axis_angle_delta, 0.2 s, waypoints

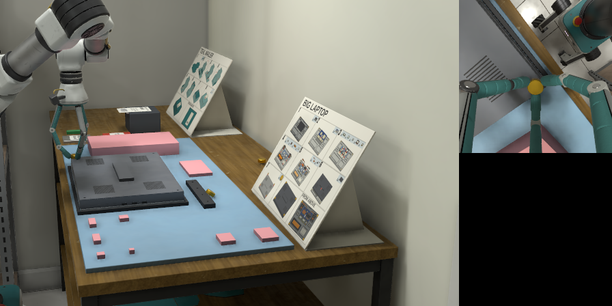R 328 -74 58, -1 0 -100, -37 93 0, 18, tips 0 -15 199, 14 7 199, -14 8 199. Base. Camera 228 -1886 553, 28 92 -27, 96 -29 1

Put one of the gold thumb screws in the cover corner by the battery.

position: 0.1 0.1 0.1; rotation: 0.01 0.01 1.00 5.5; gripper: 1.9; thumb: 0.0 -0.1 0.0; index: 0.1 0.0 0.0; middle: -0.1 0.0 0.0
base: 0.0 0.0 0.0
